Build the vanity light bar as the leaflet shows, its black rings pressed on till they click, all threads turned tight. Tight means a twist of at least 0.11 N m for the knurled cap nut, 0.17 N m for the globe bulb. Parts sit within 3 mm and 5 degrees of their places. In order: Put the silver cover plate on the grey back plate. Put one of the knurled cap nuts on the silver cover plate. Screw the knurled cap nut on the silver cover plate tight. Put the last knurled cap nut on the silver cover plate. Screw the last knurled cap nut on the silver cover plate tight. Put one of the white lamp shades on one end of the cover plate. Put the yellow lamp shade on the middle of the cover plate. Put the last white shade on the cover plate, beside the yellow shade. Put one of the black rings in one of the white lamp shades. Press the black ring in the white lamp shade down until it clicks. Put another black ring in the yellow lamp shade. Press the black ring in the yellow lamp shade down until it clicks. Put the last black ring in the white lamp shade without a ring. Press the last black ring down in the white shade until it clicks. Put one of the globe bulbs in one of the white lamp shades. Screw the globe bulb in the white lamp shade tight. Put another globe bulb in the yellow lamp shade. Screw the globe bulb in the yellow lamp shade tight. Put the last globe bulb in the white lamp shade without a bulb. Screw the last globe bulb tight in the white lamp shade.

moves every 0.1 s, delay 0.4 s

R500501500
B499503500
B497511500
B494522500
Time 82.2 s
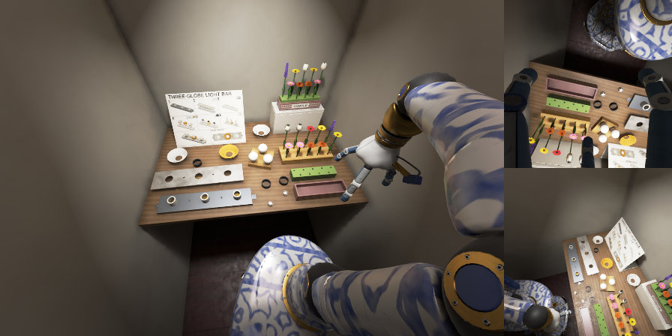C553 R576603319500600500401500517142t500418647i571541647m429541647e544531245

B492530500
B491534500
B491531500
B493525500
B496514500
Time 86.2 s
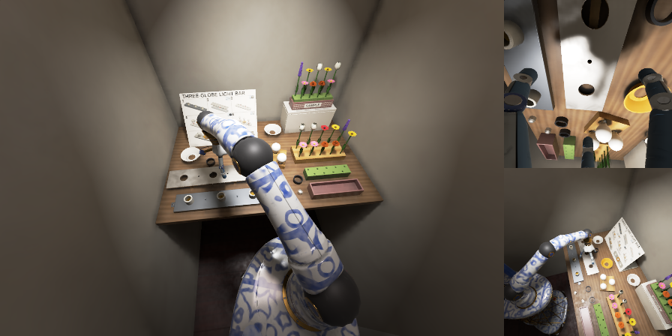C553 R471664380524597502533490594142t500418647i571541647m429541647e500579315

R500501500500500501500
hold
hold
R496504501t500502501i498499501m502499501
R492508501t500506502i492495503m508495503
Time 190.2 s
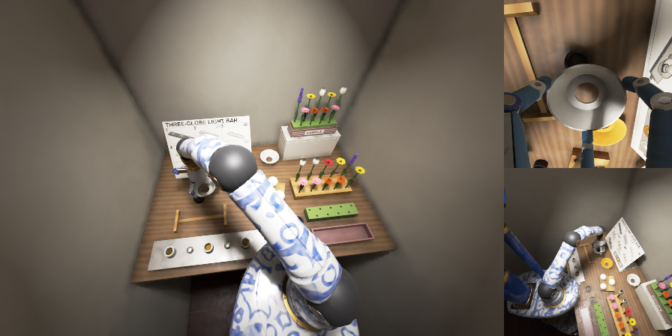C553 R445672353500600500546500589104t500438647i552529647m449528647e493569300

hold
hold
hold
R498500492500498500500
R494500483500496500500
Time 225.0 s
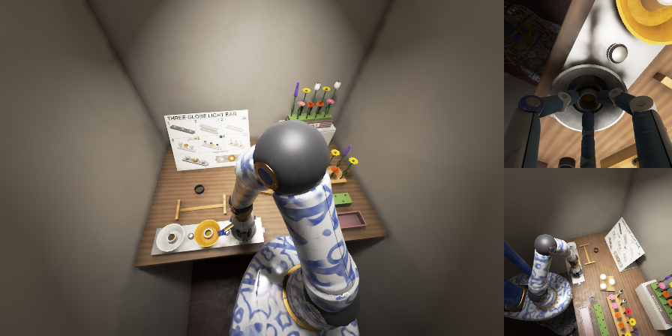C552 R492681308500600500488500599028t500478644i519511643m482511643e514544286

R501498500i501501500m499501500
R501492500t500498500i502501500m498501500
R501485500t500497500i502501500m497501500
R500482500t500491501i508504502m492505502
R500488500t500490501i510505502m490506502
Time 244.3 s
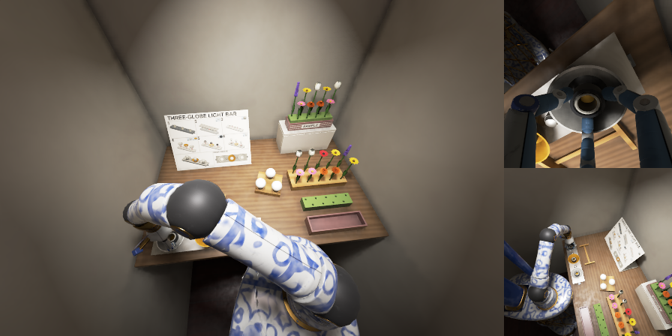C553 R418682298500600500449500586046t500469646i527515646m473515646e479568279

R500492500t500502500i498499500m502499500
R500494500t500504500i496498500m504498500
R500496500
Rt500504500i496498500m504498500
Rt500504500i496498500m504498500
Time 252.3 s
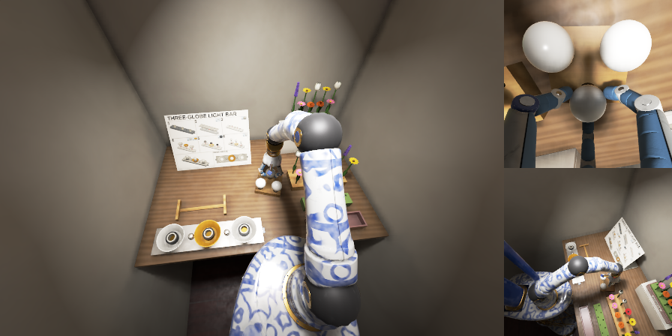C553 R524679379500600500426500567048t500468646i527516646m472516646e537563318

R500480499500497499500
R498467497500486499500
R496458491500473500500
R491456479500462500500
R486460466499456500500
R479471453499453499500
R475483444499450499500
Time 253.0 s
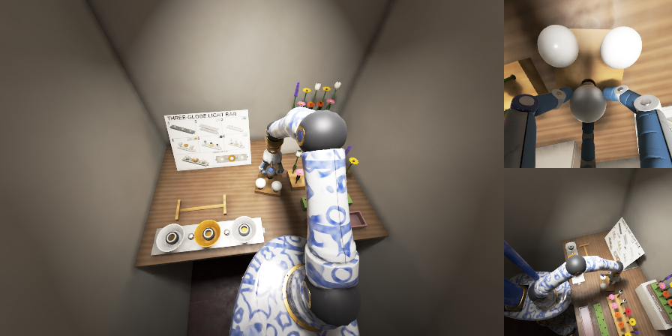C553 R524668378501600500417500556047t500468646i527516646m472516646e539556312

R473494439499449499500
R473501437498448499500
R473508437498448500500
R473512438498448500500
R473515439498449500500
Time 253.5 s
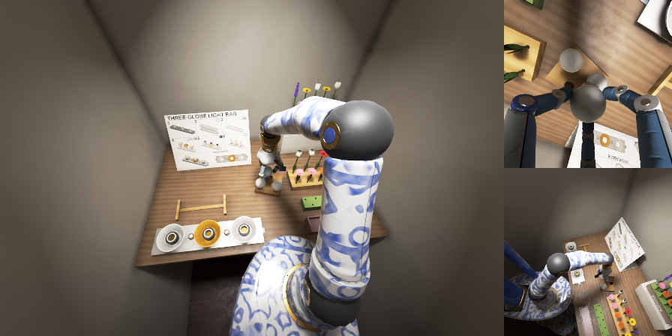C553 R514652357501600501402501478047t500468646i527516646m472516646e541541293

R473517441498450499500
R476519447499454500500
R481519455499461500500
R487518468498471500500
R491516480498480500500
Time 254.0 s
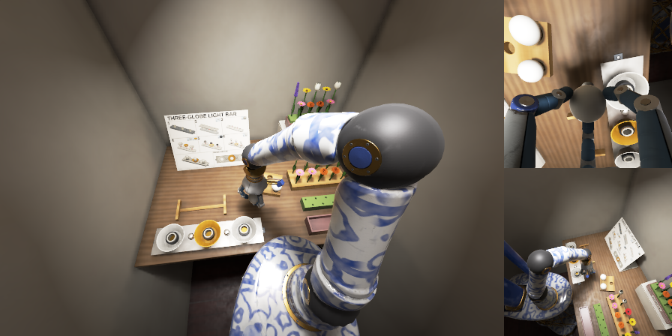C552 R501657325501600501459501409047t500468646i527516646m472516646e539536282

R496511491499490501500
hold
hold
R500501500500500500500
hold
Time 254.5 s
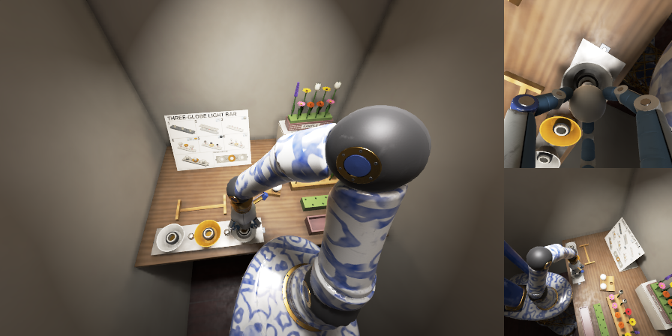C552 R494664308501600500511500401047t500468646i527516646m472516646e536537283

hold
R499503501
R498505502
R499506502
R499506502
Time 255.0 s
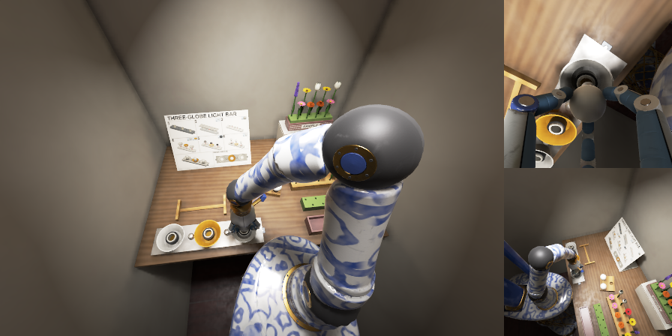C553 R493665307501600501515500401047t500468646i527516646m472516646e535537284

R499508501
R499510500
R500510500
R500509500500504500500
R500506501500523501500
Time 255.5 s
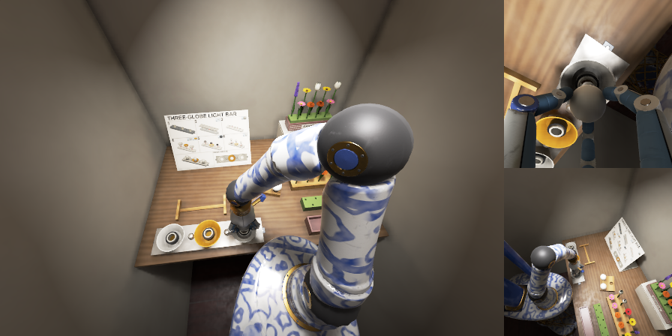C553 R493667308501600500514500401047t500468646i527516646m472516646e534538286

R500503500500543501500
R500503500500555501500
R500503500500558500500
R500503500500558500500
R500503500500558501500
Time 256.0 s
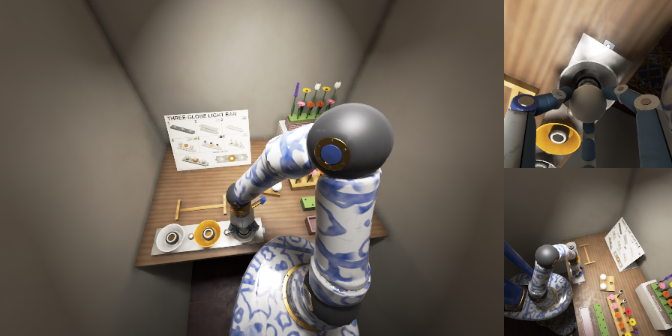C552 R492671308500600500494500400047t500469646i528515646m473517646e531539288

R500503500500558501500t500508498i488495496m509493497e488499489
R500503500500558500500
R499503500500558500500
R500503500500558501500
R500503500500558501500
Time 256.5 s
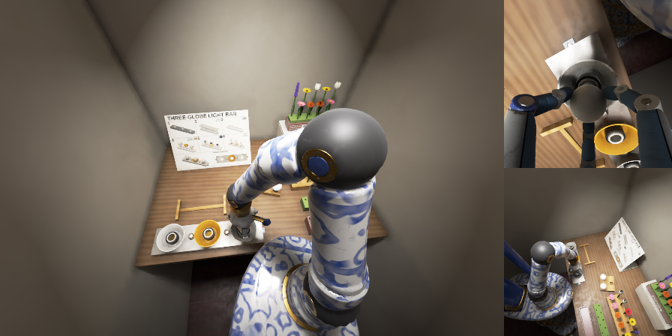C552 R492671308500600500412500453047t500468646i528515646m473516646e526538283

R500503500500558500500
R500503500500558500500
R500503500500558501500
R500503500500558501500
R500503500500558501500
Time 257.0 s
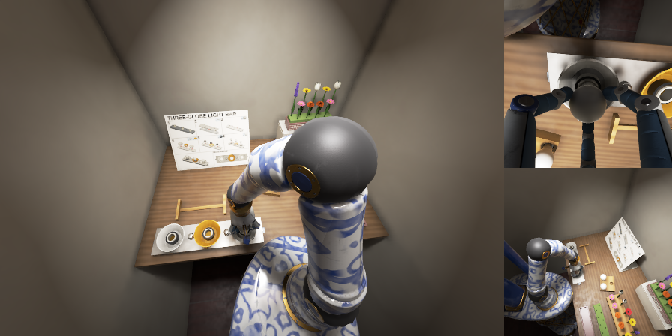C552 R492671308500600500409500542047t500468646i527515646m473516646e522538279

R500503500500558500500
R500503499500558500500
R500503499500558500500
R500503499501558500500
R500503499501558500500
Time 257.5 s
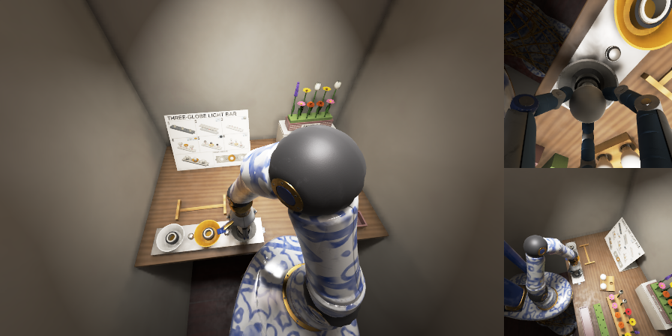C552 R493671308500600500499500600047t500468646i527516646m473516646e517538275

R500503499500558501500
R500503500500559501500e487503489
R500503499500556500500t500505499i492495498m507494498
R499502499500543500500t500502499i497499499m503498499
R500502499500527500500t500499500i500501500m499500500
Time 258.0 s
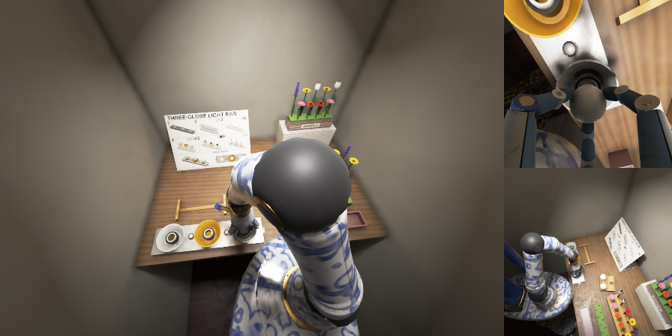C552 R493671308500600500585500553047t500469646i527516646m473516646e513539271

R500502499500506500500t500499500i500501500m499500500
R500502499500487500500t500498500i501501500m498501500
R500502500500467500500t500498500i501501500m498501500
R500501500500451500500t500497500i503501500m497502500
R499501500500443500500m498501500
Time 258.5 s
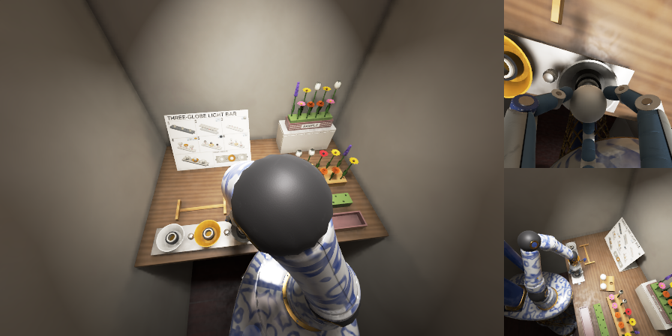C553 R492671308500600500598500482049t500467646i529516646m472517646e508540267

R500501500500441500500t500498500
R500501501500441500500m499500500
R500501501500441500500t500499500m498500500
R500501500500441500500t500499500i501500500
R500501500500441499500
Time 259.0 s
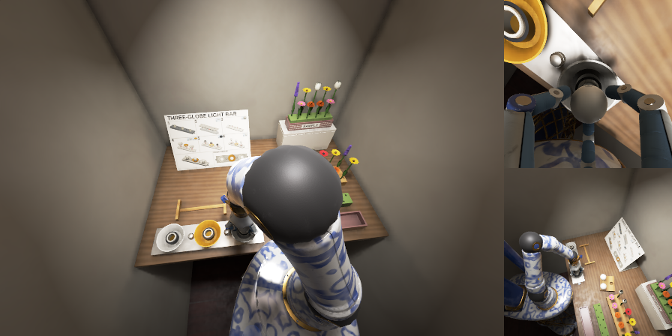C552 R492672308500600500585500553056t500464646i531518646m469519646e513539271

R501501500500442499500
R500501500500442500500
R500501500500441500500
R500501500500441500500
R500501500500441499500
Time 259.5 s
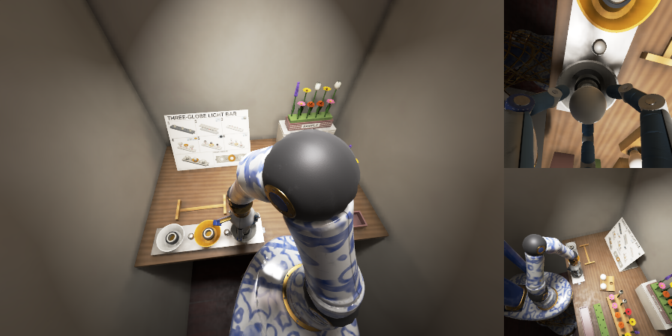C553 R492672308501600500494500600059t500463646i532519646m467519646e518538276

R501501500500441499500
R501501500499441499500
R500502500499442499500
R500502500500442500500
R500501500500441500500
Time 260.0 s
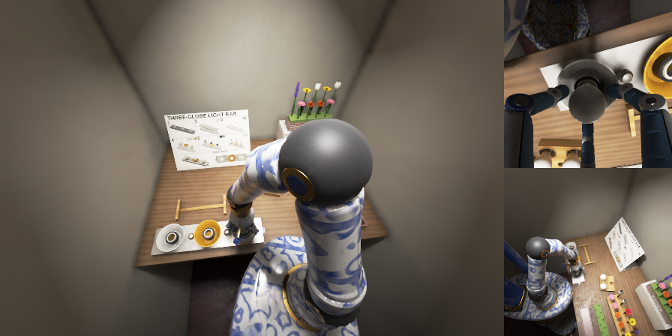C553 R492672308500600500410500544059t500463646i533518646m467519646e523538280

R500501500500441500500
R500501500500441499500e507501507
R500501500500442499500
R500501500500444500500t500502500i498499500m502499500
R501502500500459500500t500504500i496498500m504498500
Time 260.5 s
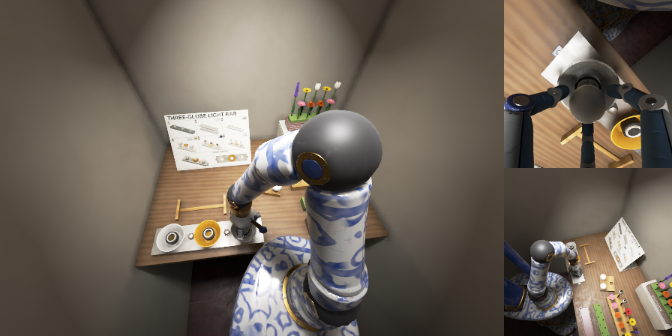C552 R492672308500600500418500443059t500463646i533518646m467519646e528539285

R501502500500476500500
R500501499500490500500t500504500i496498500m503498500
Rt500504500i496498500m503498500
R500501500t500501500i496498500m503498500
Ri499500500m500501500
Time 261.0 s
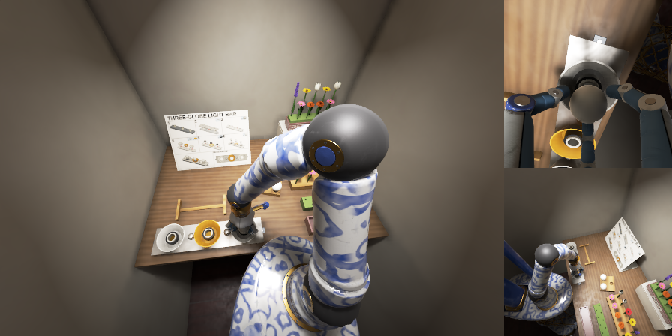C553 R492672308500600500489500401056t500464646i531518646m469518646e531540288

R500501500500501500500t500503499i495497498m504498499
R500501500500506500500t500507498i491495497m508496498
R499502500500514500500t500509498i489493496m511494497
R499502500500532500500m510494497
R500501500500549500500t500508498i489494496
R500501500500557500500i488495496m508493497
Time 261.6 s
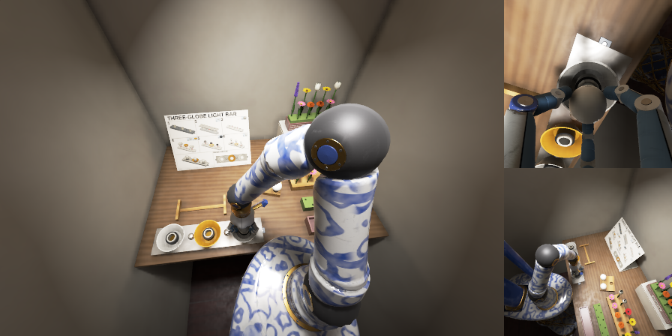C553 R493672308500600500498500400050t500467646i528516647m471516646e531540289

R500501500500559501500
R500501500500559501500
R500501500500559500500
R499501500500559500500
R500501500500559500500
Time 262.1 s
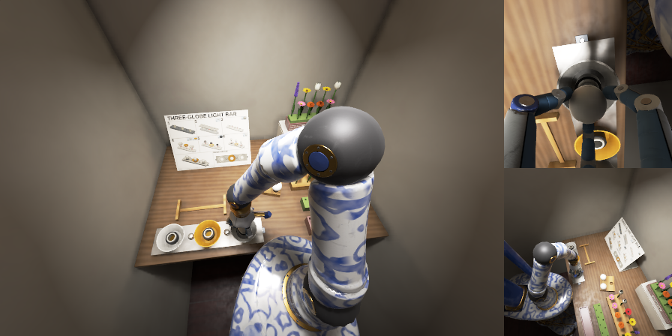C553 R492672308500600500431500428047t500468646i528515646m473516646e527539285

R500501500500559501500
R500501500500559501500
R500501500500559500500e489499489
R499501500500559500500
R499501500500559500500
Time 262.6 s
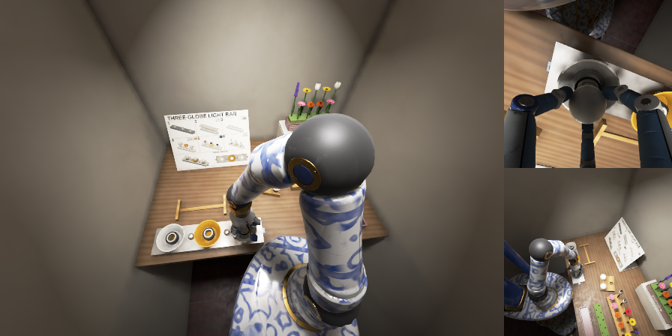C553 R492672308501600500401501515047t500468646i527515646m473515646e523539282

R500501500500559501500
R500501499501558501500i491494497m510495496
R500501499501558500500
R500501499500559500500
R500501500500559500500
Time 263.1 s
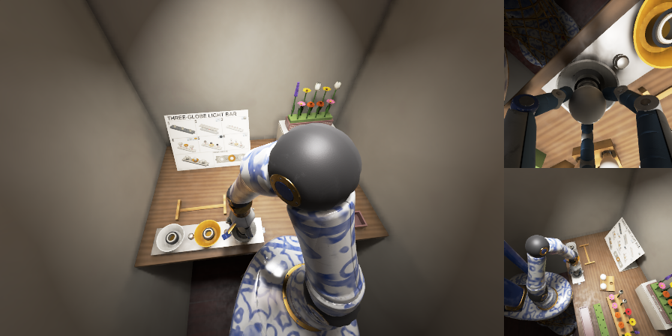C553 R492672308500600499475501597047t500468646i527516646m472515646e517539277

R500501500500559500500
R499501499500559500500
R500501499500559500500m510492497
R500501499500556500500t500505498i492495497m507494497
R500501500500543500500t500502499i497498499m502498499e489503489
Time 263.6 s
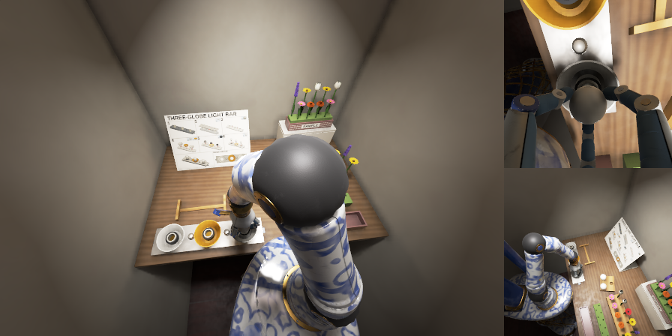C553 R492673308500600499572500570047t500469646i527516646m472516646e512539272

R500501500500526500500t500499500i500501500m499500500
R499501499500505500500t500499500i501501500m498501500
R500501499500487500500t500498500i501501500
R500501500500466499500t500497500i501501500m498501500
R500501500500450499500t500496500i503501500m497501500
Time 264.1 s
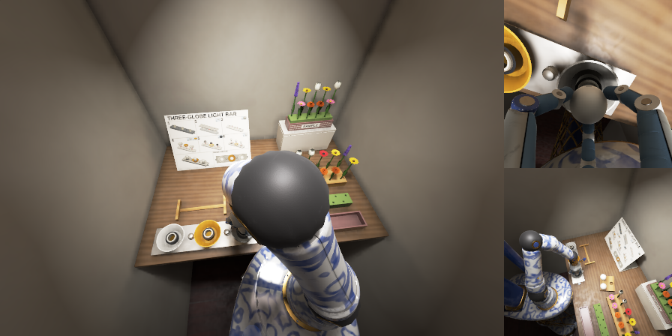C553 R492673308500600499599500486048t500468646i528516647m472517646e507541268

R500501500500442500500m498501500
R501501500500441501500t500498500
R501501501500441500500m499500500
R500501501500441500500t500499500
R500501500500441500500
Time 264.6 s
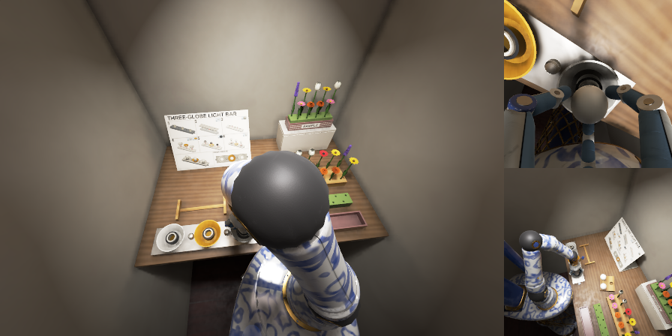C552 R492673308501600500594499534056t500464646i531518647m469518646e511540271

R500501500500442500500m499501501
R500501500500442500500
R500501500500441500500
R500501500500441500500
R500501500500441499500
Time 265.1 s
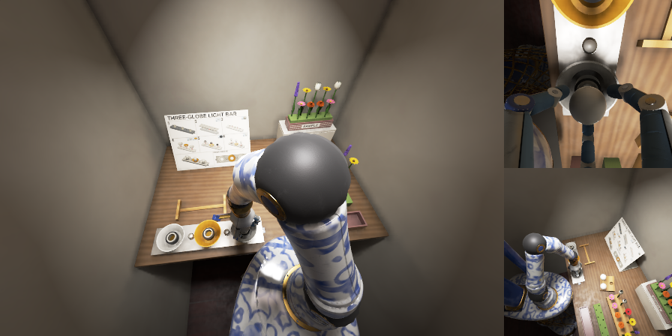C553 R492673308500600500516500599058t500463646i533519647m468518646e516539276

R500501500500441499500
R500501500499442500500
R501501500499442500500
R501501500500441500500
R500501500500441500500
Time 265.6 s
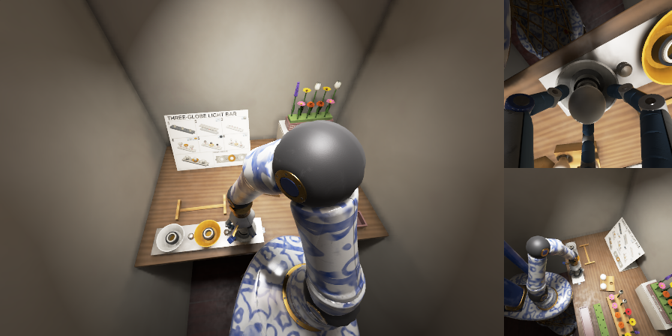C553 R492673308500600500421500562059t500463646i533519647m467519647e521539280

R500501500500441499500
R500502500500441499500
R500502500500442500500
R500501500500442500500e509501507
R501501500500444500500t500502501i497498500m503498500
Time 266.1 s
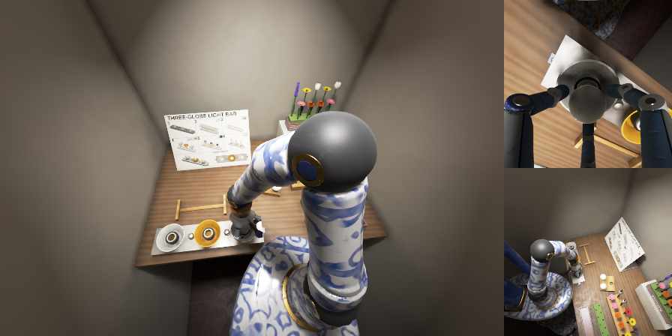C552 R492672308500600499407500462059t500463646i533519647m467519647e526539285

R500501500500459500500t500504501i495497500m505497500
R500501500500477500500t500505501m505497500
R500501500500495500500t500506500i495497500m505497500
R500501499500511500500t500506500i500499500m505497500
R500501500500532500500t500503499i498499499m502499499
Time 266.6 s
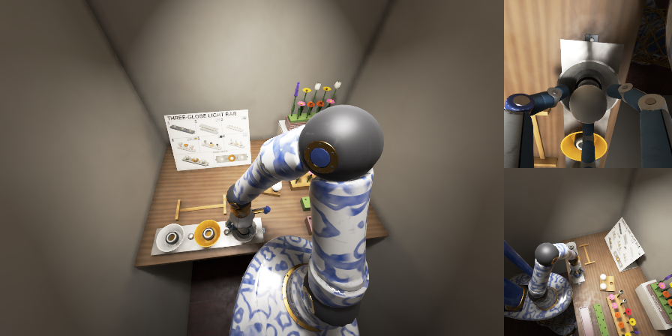C552 R492673308500600500484500401057t500463647i532518647m469519647e531540290

R500501500500549500500t500505498i493497498m505496498
R500502500500558500500t500509497i488494496m509493496
R500501500500559500500t500511496i486493495m512492495
R500501500500559501500i488493496
R500501500500559501500i488494496
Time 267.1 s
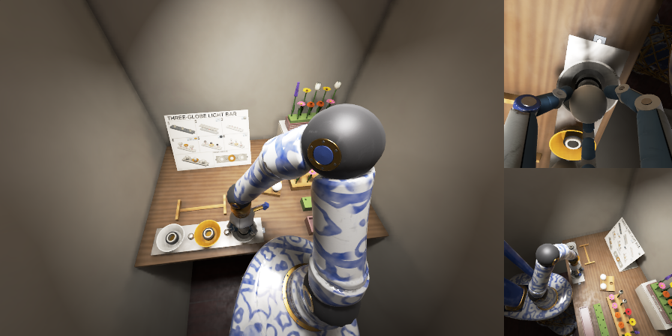C553 R492673308500600500466500406049t500468647i529516647m473517647e529540288

R500500499500559500500t500510497m511493496
R499500499500559500500
R499500499500559500500
R499500500500559500500
R499501500500559500500
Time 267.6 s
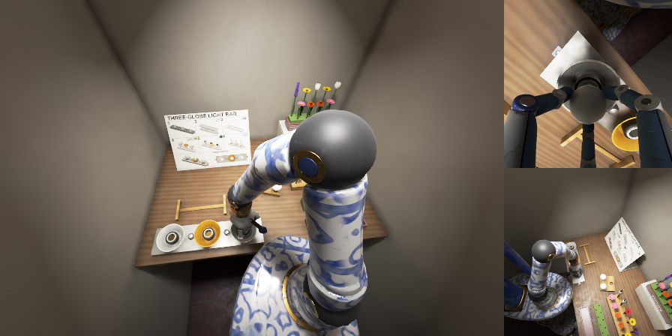C553 R492673308500600499401500483047t500469647i528516646m474516646e524539283

R499500499501559500500e489499487
R499500499501558500500
R499500500500558501500
R499500500500559501500
R499501500500559500500i490492496m513494495
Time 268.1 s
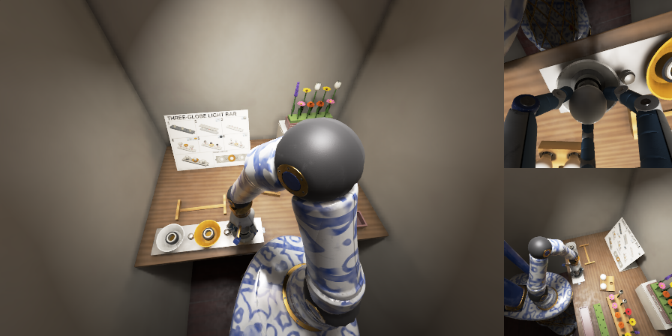C553 R492673308500600499437501578047t500468647i527516646m473515647e519539279

R499501500500559500500
R500500500500559500500
R499500500500559500500
R499501500500559500500
R499500500501559500500e487502486
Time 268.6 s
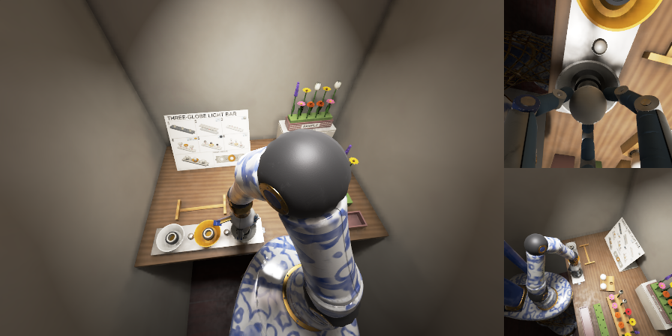C553 R492673308500600499537501593047t500469647i527517646m472516647e514540275

R500500500501556500500t500507498i492494497m509494497
R500501500500543500500t500502499i497498499m503498499
R500500500500527500500t500499500i499500500m499500500
R500500500500513500500t500499500i500501500m498500500
Rt500498500i501501500m498500500
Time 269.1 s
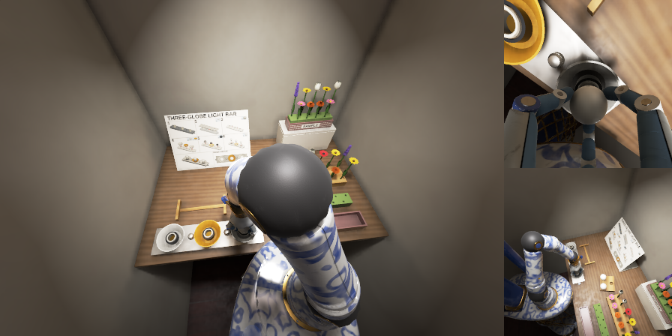C553 R492674308500600500599500514047t500469647i528517647m473517646e508541269

Rt500497500i502501500m498501500
Rt500494500i504502500m496502500
hold
Rt500497500i502501500m497501500
R500501500500499500500m499500500
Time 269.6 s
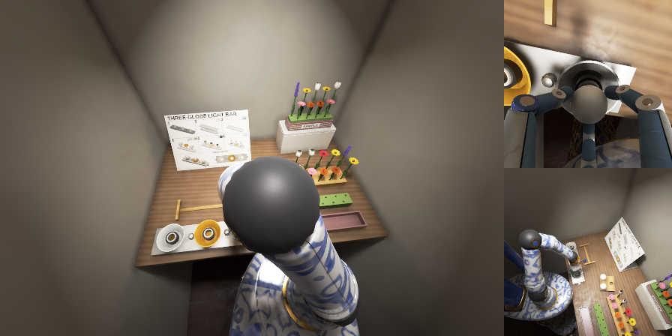C553 R492673308500600500598500479052t500467647i530518647m471518647e506541268

R501501500500492500500
R501501500500482499500
R501501500500465499500
R500501500500450500500
R500501500500443500500
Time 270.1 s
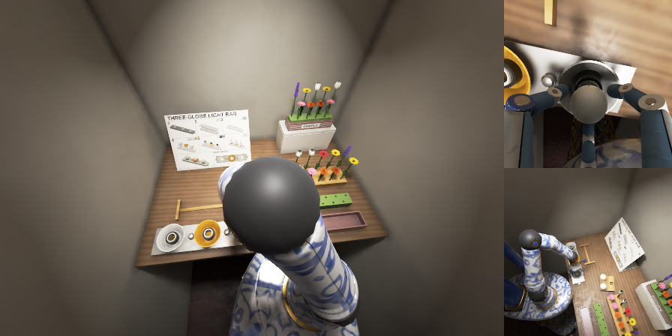C553 R492673308500600500598500481060t500462647i533519647m467520647e507541268

R501501500500442500500
R500501500500441500500
R500501500499441500500
R500501500499441500500
R500501500500441500500
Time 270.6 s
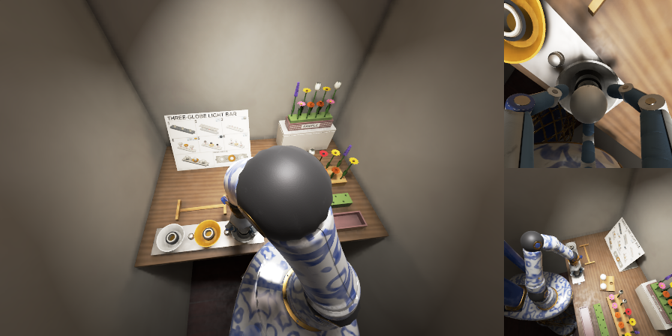C553 R493673308501600500584499554060t500462647i533519647m467519647e511540272

R500501500500441500500
R500501500500442500500
R500501501500442499500
R500501500500441499500
R500501500499441499500
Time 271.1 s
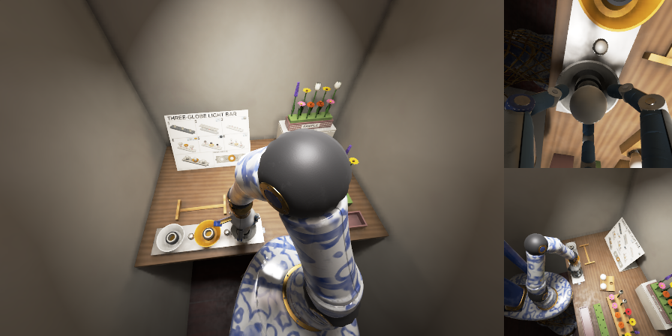C553 R493673308500600500494500600060t500462647i533519647m467519647e517539277

R501501500499442500500
R500501500500442500500e508500506
R500501500500441500500
R500501499500441499500
R501502500499441499500
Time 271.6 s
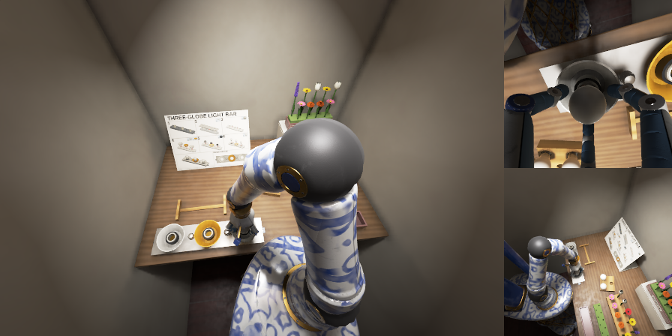C552 R493673308501600500410501544060t500462647i533519647m467519647e522539282

R500502500499441500500
R500501500500441500500
R500501500500442500500
R500501500500445499500t500503500i497498500m503498500
R500501500500459500500t500505500i495497500m504497500
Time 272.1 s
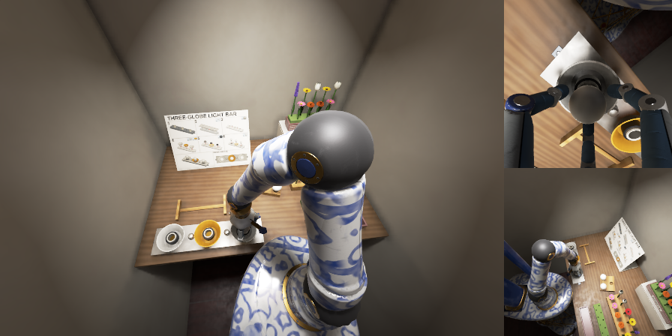C552 R493674308501600500418500443060t500462647i533519647m467519647e527540287

R500501500500477500500t500505500m504497500
R500501499500496500500t500505500i495497500m504497500
R500501500500511500500t500505500i495497500m505497500
R500501500500532500500t500501500i499499500
R500501500500550501500t500503499i495498498m503498499
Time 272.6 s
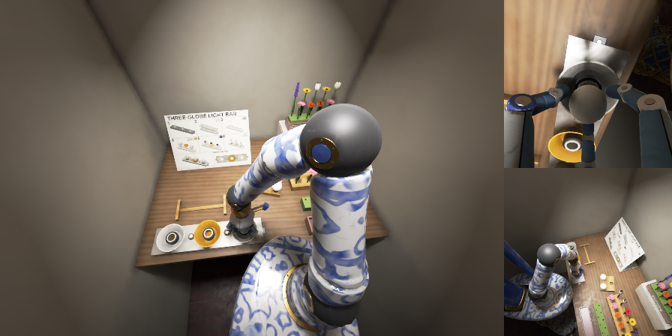C553 R492673308500600500493500400053t500465647i530517647m470518647e531541291

R500502500500559501500t500507498i491495497m508495497
R501502500500561500500t500511496i486493495m511493495
R500501500500561500500e487498486
R500501500500561500500t500509497m511493496
R500501500501561500500
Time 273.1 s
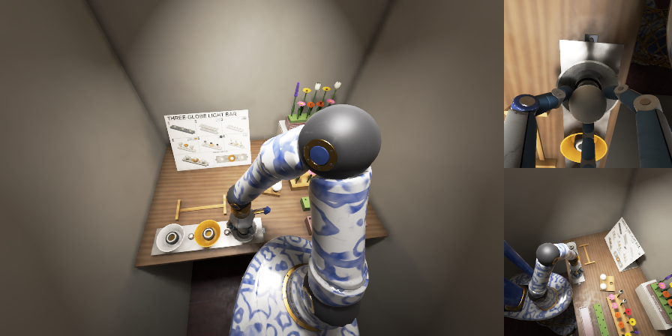C553 R492673308500600500447500415048t500467647i528516647m473516647e528540288

R500501500500561500500i488493496
R500500500500560501500
R500500500501560501500
R500501500501561500500
R500501499500561500500
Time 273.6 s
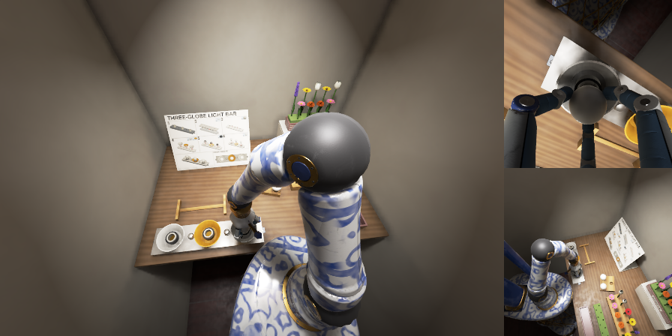C553 R493674308501600500400501508047t500468646i527516647m473516647e522539282

R500500500500561500500
R500500500500560500500
R500501499500560500500
R500501499501561501500
R500500500501561500500
